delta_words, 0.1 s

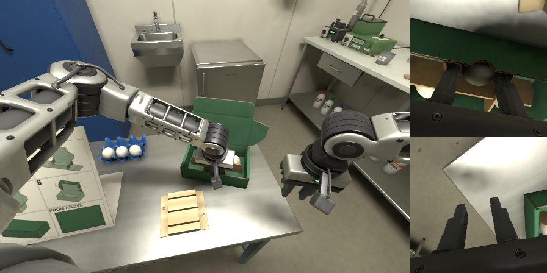R 221 389 192, 1 100 4, -98 0 20, 30. L 33 483 326, 5 97 25, -98 -1 20, 43. Base. Head 16 45. Camera 531, 0 71 71, 100 0 0

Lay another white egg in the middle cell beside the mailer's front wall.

R right 0 L left 1 down 1 tipaway 0 open 15
